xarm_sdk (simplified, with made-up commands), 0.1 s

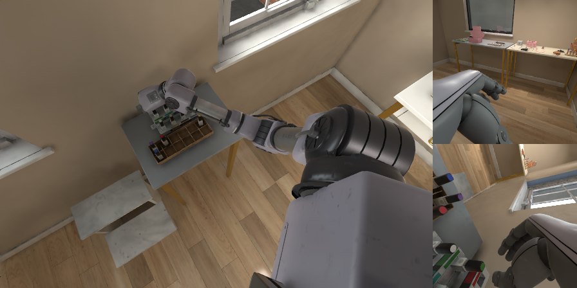R 585 -396 973, 52 -34 -78, 57 82 3, 25, tips 15 26 124, 22 67 126, 5 66 125, -12 42 60, -27 39 55. L 514 413 1033, 63 9 -77, 4 -100 -9, 96, tips 15 12 123, 26 -105 124, 5 -106 125, -16 -106 122, -40 -102 103. Base. Camera 181 -55 1655, 14 -37 -92, -94 -35 0
right.set_servo_cartesian([585.0, -395.9, 973.2, 177.9, 38.3, 143.7])
right.set_gripper_position(223)
right.move_thumb(14.6, 26.4, 124.2)
right.move_index(22.2, 67.0, 125.7)
right.move_middle(5.0, 66.2, 125.2)
right.move_ring(-11.6, 42.1, 60.4)
right.move_little(-27.4, 39.1, 54.7)
left.set_servo_cartesian([514.5, 412.7, 1033.1, -173.2, -39.1, -2.2])
left.set_gripper_position(850)
left.move_thumb(15.0, 12.0, 123.1)
left.move_index(25.9, -105.4, 124.4)
left.move_middle(5.0, -106.2, 125.3)
left.move_ring(-16.1, -106.4, 121.7)
left.move_little(-39.7, -102.0, 103.2)
base.move(0.0, 0.0, 0.0)

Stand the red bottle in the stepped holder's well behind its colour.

right.set_servo_cartesian([562.7, -368.9, 964.1, 178.2, 41.6, 149.3])
right.set_gripper_position(220)
right.move_thumb(14.6, 26.5, 124.2)
right.move_index(22.6, 67.7, 125.8)
right.move_middle(5.0, 66.3, 125.1)
right.move_ring(-11.6, 41.0, 64.4)
right.move_little(-27.5, 38.2, 58.1)
left.set_servo_cartesian([514.5, 413.0, 1033.1, -173.2, -39.1, -2.3])
